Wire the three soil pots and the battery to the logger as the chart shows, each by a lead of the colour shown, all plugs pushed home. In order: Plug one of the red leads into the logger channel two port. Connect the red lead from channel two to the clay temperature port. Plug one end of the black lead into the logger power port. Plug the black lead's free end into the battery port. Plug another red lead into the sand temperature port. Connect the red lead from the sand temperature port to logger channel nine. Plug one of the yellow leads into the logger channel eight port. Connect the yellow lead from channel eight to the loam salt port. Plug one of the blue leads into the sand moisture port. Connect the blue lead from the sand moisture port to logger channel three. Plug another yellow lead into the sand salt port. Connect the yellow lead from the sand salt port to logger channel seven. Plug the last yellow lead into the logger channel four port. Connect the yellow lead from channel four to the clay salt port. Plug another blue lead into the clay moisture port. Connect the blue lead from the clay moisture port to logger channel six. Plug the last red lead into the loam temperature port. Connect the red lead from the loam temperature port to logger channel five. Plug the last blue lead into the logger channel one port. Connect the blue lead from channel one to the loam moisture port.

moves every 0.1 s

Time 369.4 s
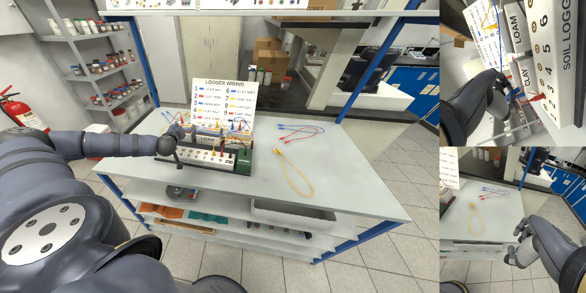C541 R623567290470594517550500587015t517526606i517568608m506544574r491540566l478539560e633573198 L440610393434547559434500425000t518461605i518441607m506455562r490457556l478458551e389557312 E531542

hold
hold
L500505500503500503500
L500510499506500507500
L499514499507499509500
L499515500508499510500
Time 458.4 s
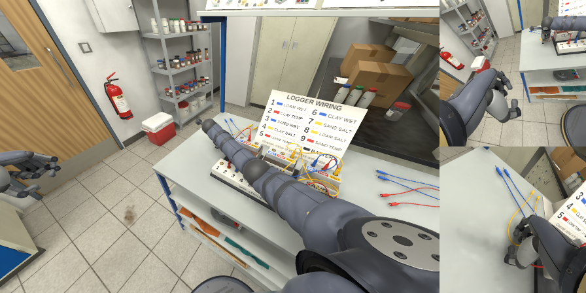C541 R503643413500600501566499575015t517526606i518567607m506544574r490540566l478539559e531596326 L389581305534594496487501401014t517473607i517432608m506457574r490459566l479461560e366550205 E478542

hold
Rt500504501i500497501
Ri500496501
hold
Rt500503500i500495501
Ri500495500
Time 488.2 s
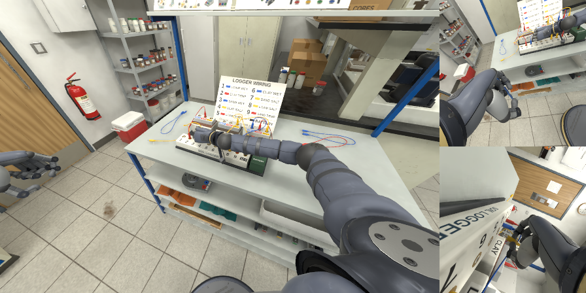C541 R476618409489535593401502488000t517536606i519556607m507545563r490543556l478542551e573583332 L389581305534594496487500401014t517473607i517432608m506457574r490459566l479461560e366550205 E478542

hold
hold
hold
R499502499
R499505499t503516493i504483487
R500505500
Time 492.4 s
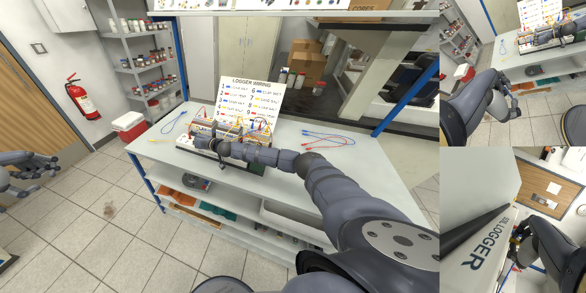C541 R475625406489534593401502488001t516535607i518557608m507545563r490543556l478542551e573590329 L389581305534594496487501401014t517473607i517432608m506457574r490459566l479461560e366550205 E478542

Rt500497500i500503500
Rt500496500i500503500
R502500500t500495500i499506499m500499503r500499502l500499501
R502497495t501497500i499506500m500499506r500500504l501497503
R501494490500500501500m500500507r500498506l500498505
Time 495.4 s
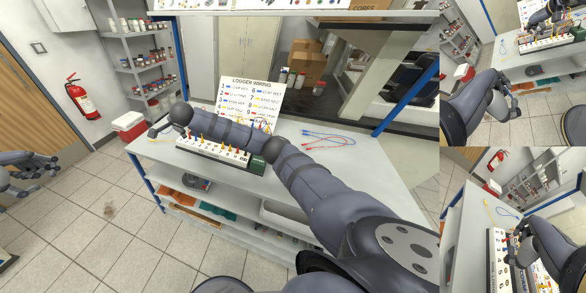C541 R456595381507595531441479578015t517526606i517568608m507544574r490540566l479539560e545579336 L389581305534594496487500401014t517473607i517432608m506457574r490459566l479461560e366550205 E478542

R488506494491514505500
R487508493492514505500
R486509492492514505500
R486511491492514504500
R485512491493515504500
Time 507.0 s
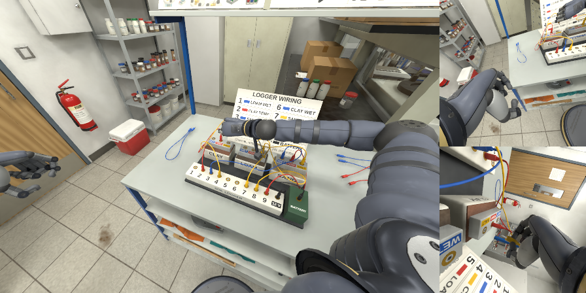C541 R509598392490547588401500489000t517536606i519555608m507545563r490543556l478542551e607554319 L389581305534594496487500401014t517473607i517432608m506457574r490459566l479461560e366550205 E478542

hold
R500504499504500502500
R500509499508500504500
R501513499511500505500
R501513500513500505500
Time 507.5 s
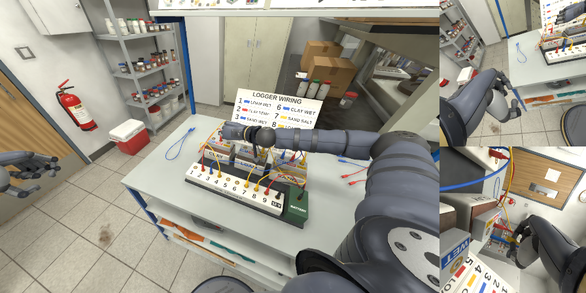C541 R509601392488537592401496488000t517536606i519555608m507545563r490543556l478542551e608563317 L389581305534594496487500401014t517473607i517432608m506457574r490459566l479461560e366550205 E478542

R501512500511500505500
R501510499508500504500
R500508499505500502500
R500507500
R500506500
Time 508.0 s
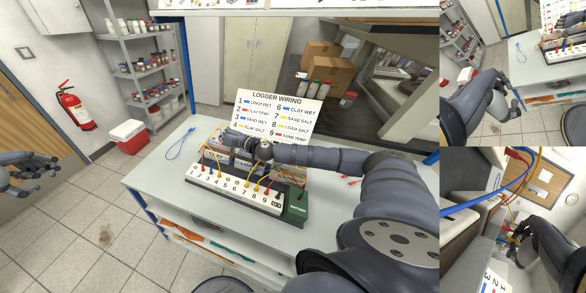C541 R509605392486524596401492488000t517536606i519555608m507545563r490543556l478542551e609574314 L389581305534594496487500401014t517473607i517432608m506457574r490459566l479461560e366550205 E478542

R500505500
R500503500
R500503500
R500503500
R500503499i505482486
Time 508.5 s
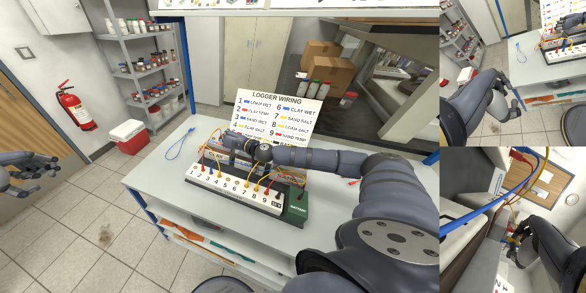C541 R509608392486524596401492488000t517536606i519555608m507545563r490543556l478542551e608575314 L389581305534594496487500401014t517473607i517432608m506457574r490459566l479461560e366550205 E478542

R500503497
R500503495
R501503496
R501503497
hold
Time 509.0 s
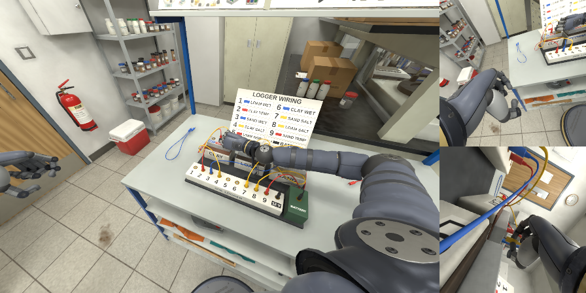C541 R509608390486524596401492488000t516536606i519555608m507545563r490543556l478542551e609576313 L389581305534594496487501401014t517473607i517432608m506457574r490459566l479461560e366550205 E478542

hold
R501503499
hold
hold
R501504499e500498501
R501506499
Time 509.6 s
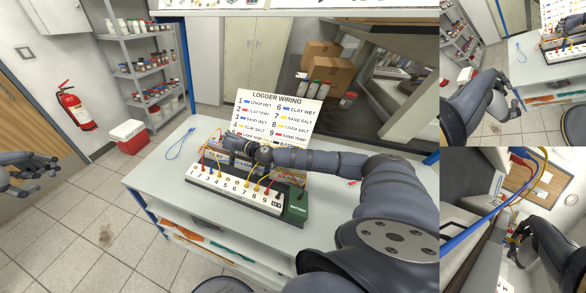C541 R509609390486524596401492488000t516536606i519555608m507545563r490543556l478542551e609575313 L389581305534594496487501401014t517473607i517432608m506457574r490459566l479461560e366550205 E478542

R502508499
R501509500
R501510500
R501510500t505515493i505482485
R501510501
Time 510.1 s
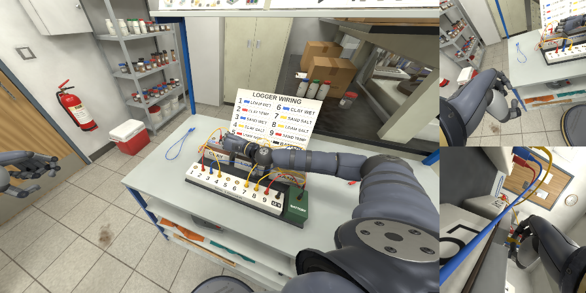C541 R509610391486523596401492488000t516536606i519556608m507545563r490543556l478542551e609577314 L389581305534594496487501401014t517473607i517432608m506457574r490459566l479461560e366550205 E478542

hold
R502510501
R503511500
R503511498
R502509498
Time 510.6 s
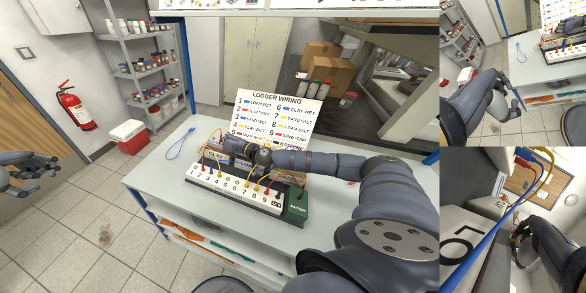C541 R510611390486523596401492488000t516536606i519556608m507545563r490543556l478542551e609577313 L389581305534594496487501401014t517473607i517432608m506457574r490459566l479461560e366550205 E478542

R501509498
R500510498
R500511499499500499500
R501511500
R501511500
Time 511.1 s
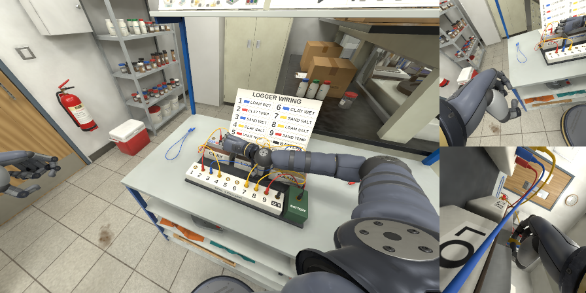C541 R510611391486523596401492488000t516536606i519555607m507545563r490543556l478542551e608578313 L389581305534594496487501401014t517473607i517432608m506457574r490459566l479461560e366550205 E478542

hold
hold
R501507500t503508497i502490493
R501504500t501500500i500499500
R501504500t500498500i500501500
Rt500497501i500502500
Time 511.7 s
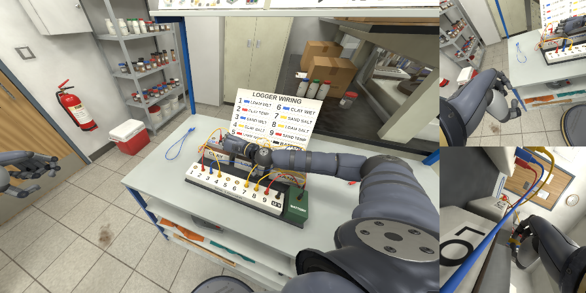C541 R510612390486524596401492488002t516534606i518557608m507545563r490543556l478542551e609577313 L389581305534594496487501401014t517473607i517432608m506457574r490459566l479461560e366550205 E478542

Rt500496501i500503500
R501499500t500494501i499507499m500499503r500499502l500499502
R501494499t501497499i499508499m500499506r500497503l500499504
R500488497i499505500r500498506l500499503
R500483496t502501499i500501500m500500506r500499504l501499505
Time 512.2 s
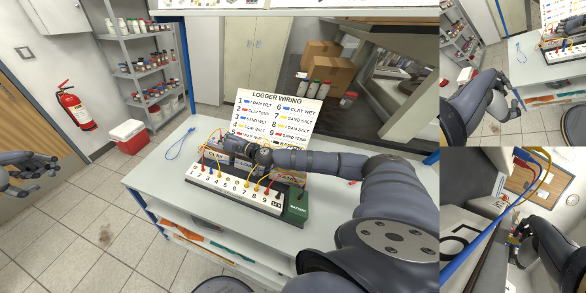C541 R510609389486524596401492488011t516529606i517565607m507544568r490540559l478540554e609575313 L389581305534594496487500401014t517473607i517432608m506457574r490459566l479461560e366550205 E478542

R500478495m499500505l501499504
R500471494i500499500m499499505r500500502l501499504
R501465493r500500502l500500502
R501457492m500500502r500500502
R501453492r500500502l500500501
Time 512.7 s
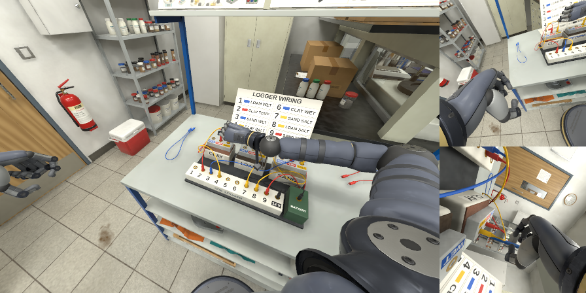C541 R510592386487524596401492488010t518530606i518565608m506543574r490540564l478539559e613565312 L389581305534594496487500401014t517473607i517432608m506457574r490459566l479461560e366550205 E478542

R501458494r500500502
R500467496
R500482499
R500495500
hold
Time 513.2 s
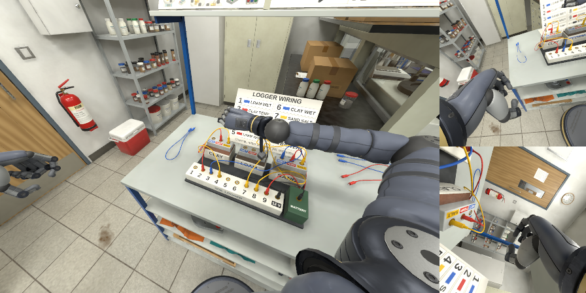C541 R510577384487524596401493488010t518530606i518565608m506544574r490540566l478539560e614559311 L389581305534594496487500401014t517473607i517432608m506457574r490459566l479461560e366550205 E478542

hold
R506498500499503502500t500496500i500503500
R512495500497506504500
R518494500496509505500
R521493500495511506500
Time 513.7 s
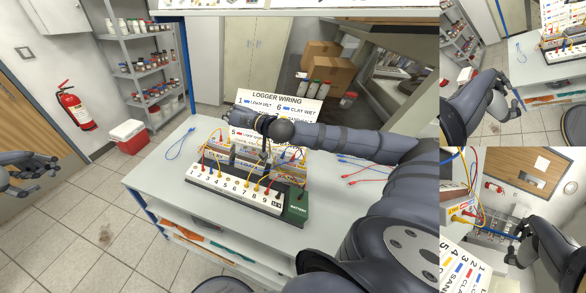C541 R517576384495528596401486499015t518526606i518568608m506544574r490540566l478539560e616559308 L389581305534594496487500401014t517473607i517432608m506457574r490459566l479461560e366550205 E478542

R522494500495511507500
R521494501495511507500
R518496501496510506500
R514497501497507505500
R508499500498504503500
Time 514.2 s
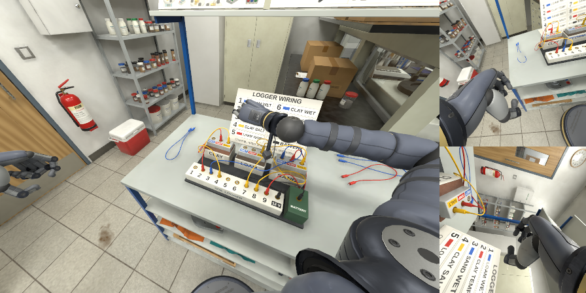C541 R527574385507536593404476516015t518526606i518568608m506544574r490540566l478539560e620557304 L389581305534594496487500401014t517473607i517432608m506457574r490459566l479461560e366550205 E478542

hold
hold
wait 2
B500500501
B500500506
B500500515
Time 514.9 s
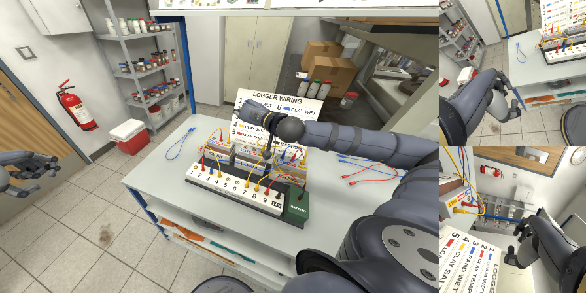C541 R527574384508536593405475518015t518526606i518568608m506544574r490540566l478539560e620557304 L389581305534594496487500401014t517473607i517432608m506457574r490459566l479461560e366550205 E478542

B500500525
R498499500 L499500499 B500500535
B500500545
L499500499 B500500553
R499500500 L499500499 B500500560
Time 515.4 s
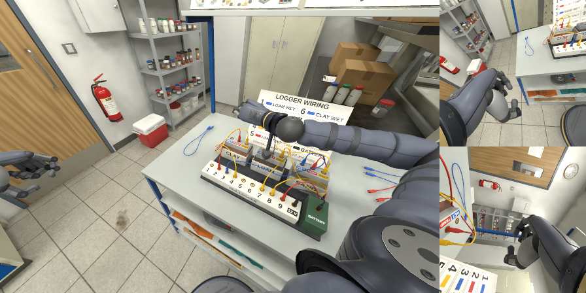C541 R527574385508536593405475518015t518526606i518568608m506544574r490540566l478539560e620557304 L389581305534594496487500401014t517473607i517432608m506457574r490459566l479461560e366550205 E478542

L499500499 B500500566
B500500571
B500500575
R499499499 L500500499 B500500577
B500500578
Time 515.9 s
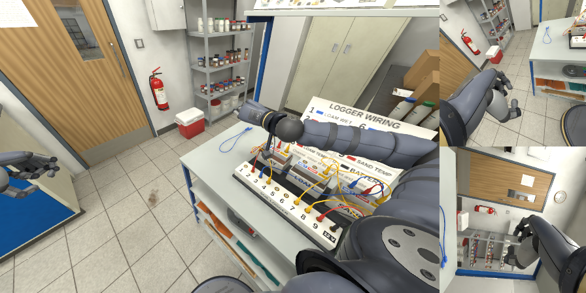C541 R527574385508536593405475518015t518526606i518568608m506544574r490540566l478539560e620557304 L389581304534594496487500401014t517473607i517432608m506457574r490459566l479461560e366550204 E478542

B500500577
B500500575
B500500571
R501500500 B500500566
B500500560
